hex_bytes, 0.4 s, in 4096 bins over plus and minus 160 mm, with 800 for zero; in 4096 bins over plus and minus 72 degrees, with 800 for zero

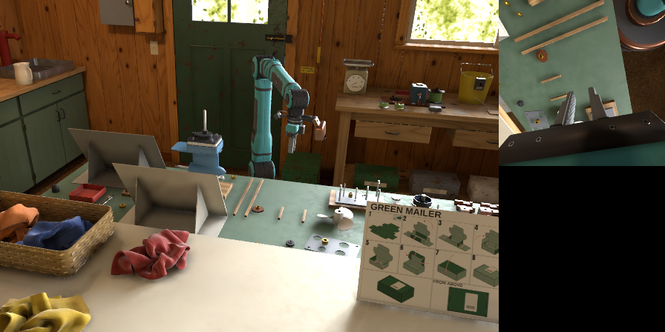R 200 725 1788, -5 100 -2, 32 4 95, 25. Base. Camera 967, 1 41 91, 100 -2 0

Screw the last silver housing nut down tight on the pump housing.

5759D88EC7FA7FE630C4A800800800
